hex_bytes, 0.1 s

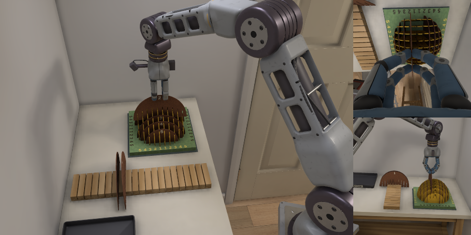R -57 670 926, 0 100 4, -12 -4 99, 0, tips 18 -7 145, 18 6 145, -18 6 145, -18 -7 146. Base. Camera 854, 0 64 77, 100 0 0

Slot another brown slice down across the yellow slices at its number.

7FC809838800800800FFF800800800800800800800800800800800800800800800
